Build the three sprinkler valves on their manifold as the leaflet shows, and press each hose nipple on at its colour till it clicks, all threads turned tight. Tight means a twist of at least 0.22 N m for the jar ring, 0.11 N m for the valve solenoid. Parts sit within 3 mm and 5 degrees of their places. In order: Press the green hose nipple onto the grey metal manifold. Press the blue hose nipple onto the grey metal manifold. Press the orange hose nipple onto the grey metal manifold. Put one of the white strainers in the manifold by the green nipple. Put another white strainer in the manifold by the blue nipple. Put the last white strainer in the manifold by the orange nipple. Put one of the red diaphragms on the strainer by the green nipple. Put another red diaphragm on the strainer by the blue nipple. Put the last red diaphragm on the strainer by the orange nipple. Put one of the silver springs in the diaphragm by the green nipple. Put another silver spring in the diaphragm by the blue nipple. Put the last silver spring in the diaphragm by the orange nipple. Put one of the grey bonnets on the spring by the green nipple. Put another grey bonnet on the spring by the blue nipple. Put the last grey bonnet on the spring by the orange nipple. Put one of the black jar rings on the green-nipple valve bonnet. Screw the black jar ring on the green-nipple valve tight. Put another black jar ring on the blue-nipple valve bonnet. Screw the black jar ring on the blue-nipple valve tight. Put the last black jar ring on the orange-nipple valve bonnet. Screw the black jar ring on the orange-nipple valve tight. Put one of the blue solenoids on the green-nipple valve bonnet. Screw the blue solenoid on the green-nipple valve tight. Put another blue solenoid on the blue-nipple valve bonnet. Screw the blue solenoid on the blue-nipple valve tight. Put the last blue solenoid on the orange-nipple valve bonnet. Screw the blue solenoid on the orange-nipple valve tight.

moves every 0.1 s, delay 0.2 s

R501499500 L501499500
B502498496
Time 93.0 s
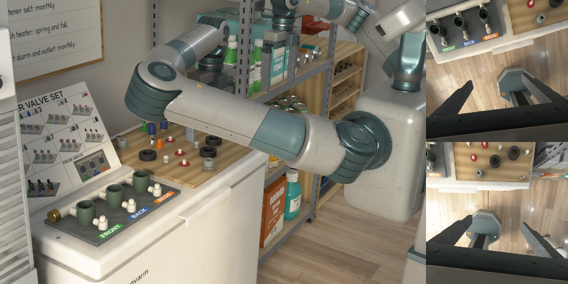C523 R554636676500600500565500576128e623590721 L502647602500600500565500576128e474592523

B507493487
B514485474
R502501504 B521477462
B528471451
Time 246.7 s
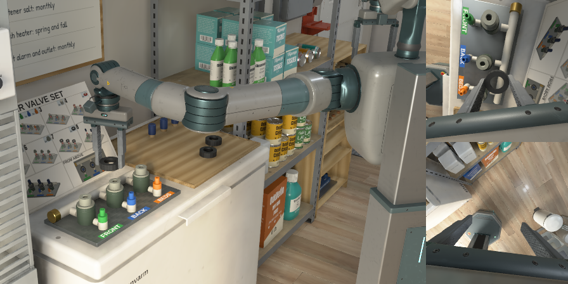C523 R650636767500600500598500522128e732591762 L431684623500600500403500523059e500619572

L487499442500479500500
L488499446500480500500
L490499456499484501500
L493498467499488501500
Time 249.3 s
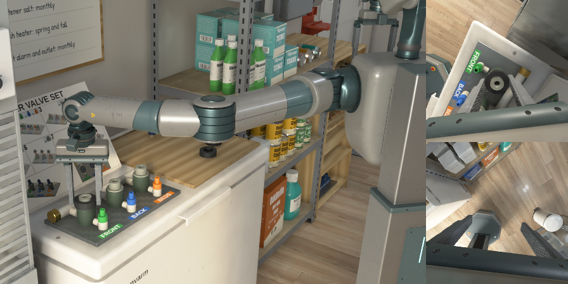C523 R650636767500600500598500522128e732591762 L421694588500600500401500510059e504623567

L502502499500562500500e499507500
L502502499500562500500
L502502499500561500500
L502502499500561500500
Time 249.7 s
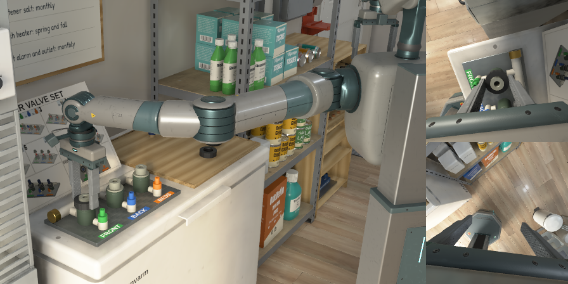C523 R650636767500600500598500522128e732591762 L421694588500600500436500577059e504624566

L502502499500561500500
L502502499500562500500
L502502499499562500500
L502502499499562500500
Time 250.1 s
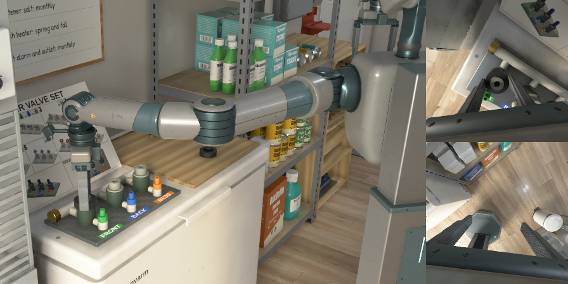C523 R650636767500600500598500522128e732591763 L421694588499600500507500600059e504625566

L502502499499561500500
L502502499499561500500
L502502498499561500500
L502502498500562500500e500505500
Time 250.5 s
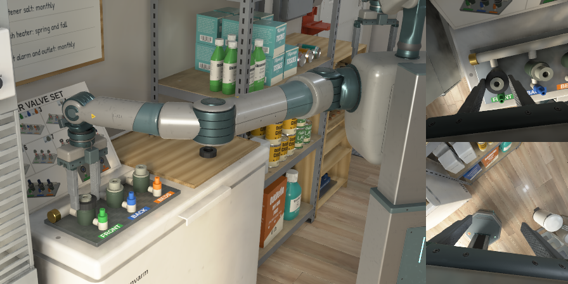C523 R650636767500600500598500522128e732591763 L421694588500600500575500566059e504625566

L502502498500562500500
L502502498500562500500
L502502498499561500500
L502502498499561500500
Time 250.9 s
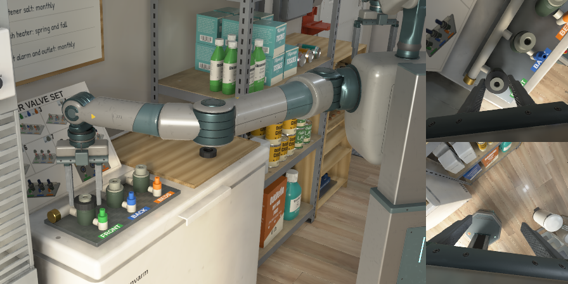C523 R650636767500600500598500522128e732591762 L421695588500600501600500495059e504625567

L501502498500561500500
L501502498500562500500
L501502498500562500500
L501502499500562500500
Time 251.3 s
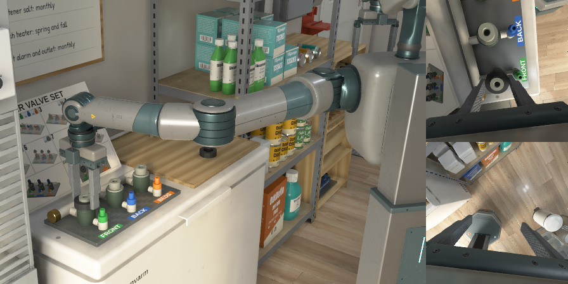C523 R650636767500600500598500522128e732591762 L421695588500600500568500427059e504625567

L501502499500558500500
L501502499500540500500
hold
hold
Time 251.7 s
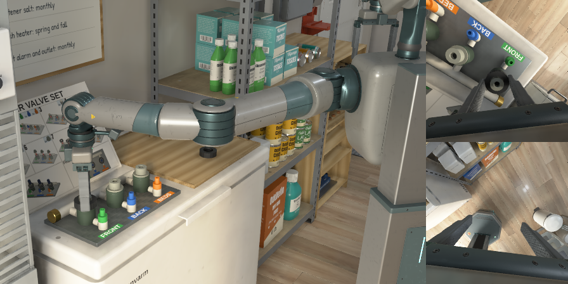C523 R650636767500600500598500522128e732591762 L421695588500600500501500400059e504625567

hold
hold
L501500499500501500511
L501499499500497500500
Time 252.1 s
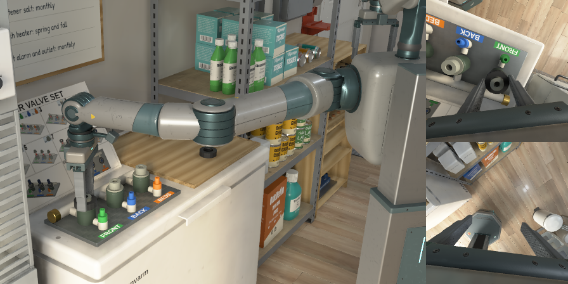C523 R650636767500600500598500522128e732591762 L421695588500600500491500400059e503625567

L501498499500478501500e500503499
L502497499500456501500
L502498499500441500500
L502498499500436500500
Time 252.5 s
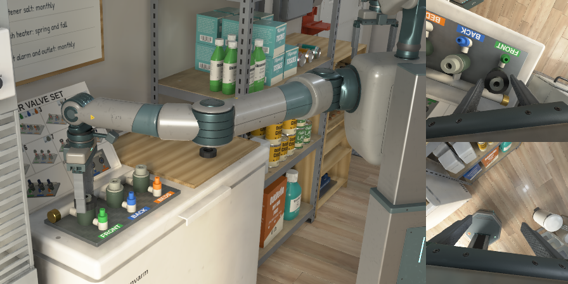C523 R650636767500600500598500522128e732591762 L421695588500600500507500400070e504626566

L501499499500435500500
L501499499500435500500
L501499499500435500500
L501499500500435500500e500501501
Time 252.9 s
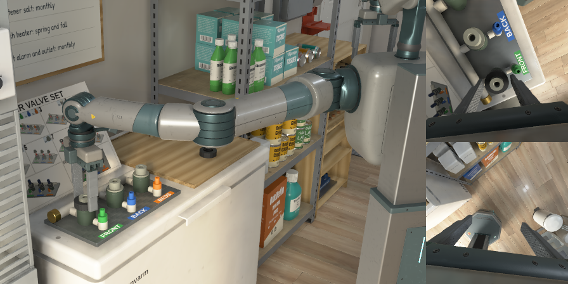C523 R650636767500600500598500522128e732591762 L421695588500600500577500436070e504625566

L501499500500435500500
L501499500500436500500
L501499499500436500500
L501499499500435500500
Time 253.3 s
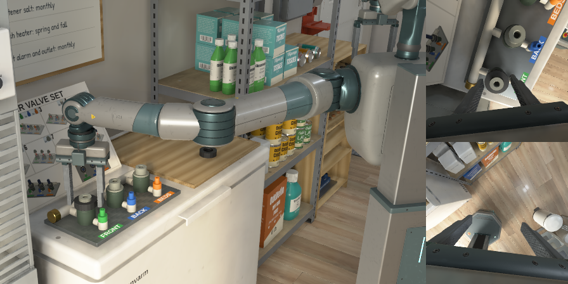C523 R650636767500600500598500522128e732591762 L421695588500600500599500513070e504625567

L501499499501435500500e501501500
L502498500500435500500
L502499499500435500500
L501499500500436500500
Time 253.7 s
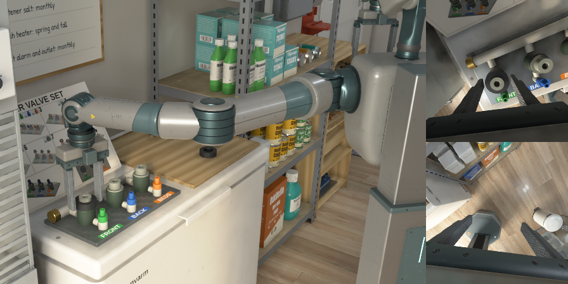C523 R650636767500600500598500522128e732591762 L421695588500600500558500581070e504625566

L501499499500436500500e499502501
L501498499500435500500
L501499499500435500500
L501499500500435500500
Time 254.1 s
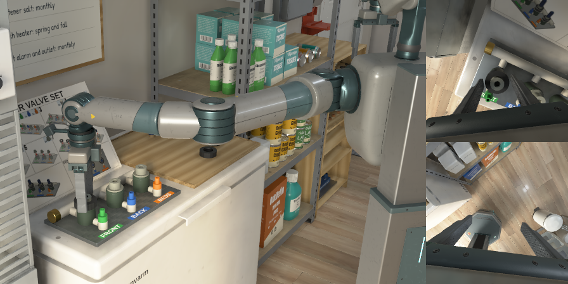C523 R650636767500600500598500522128e732591762 L421695588500600500480500598070e504624567

L501499500500436501500
L501498500500436501500
L502499499500435500500
L502499499501435500500e498500501
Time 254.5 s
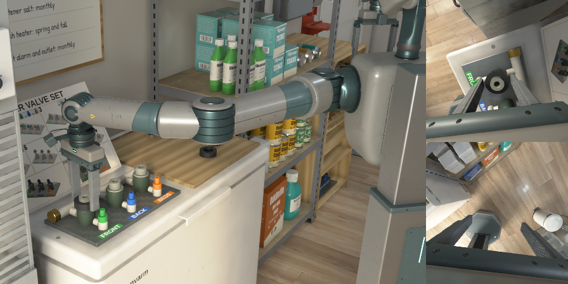C523 R650636767500600500598500522128e732591762 L421695588500600500420500561070e504624567

L501499499501435500500
L501499499500435501500
L501498499500435500500
L501498500500439500500e500500501
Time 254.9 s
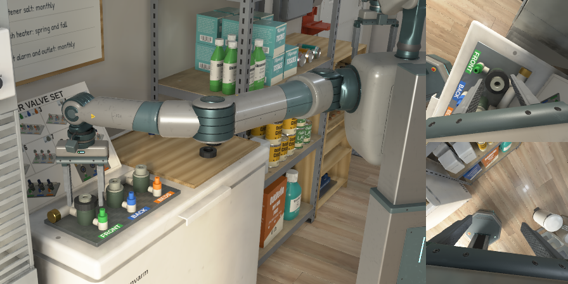C523 R650636767500600500598500522128e732591762 L421695588500600500404500473070e504623567

L501498500500458500500
hold
hold
hold
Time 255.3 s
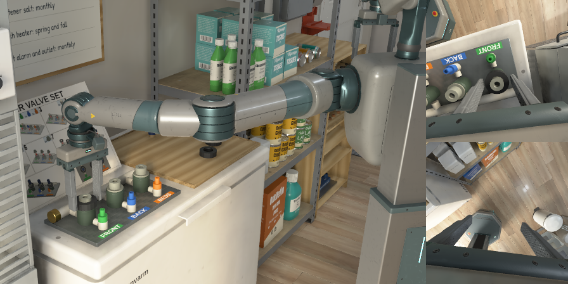C523 R650636767500600500598500522128e732591762 L421695588500600500441500419070e504623567

hold
L501499499500500501486
hold
hold
L501499499500500500500
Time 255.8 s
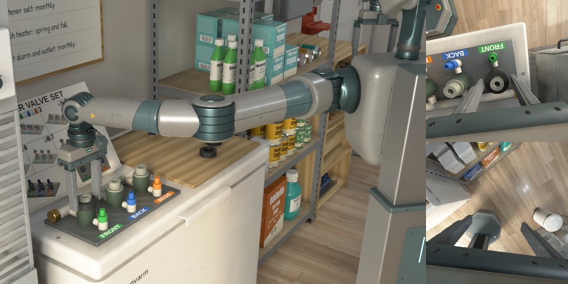C523 R650636767500600500598500522128e732591762 L421695588500600500442500418059e504623567

L501499499500512500500
L501499499500534500500
L501499499500553500500
L501499499500562500500
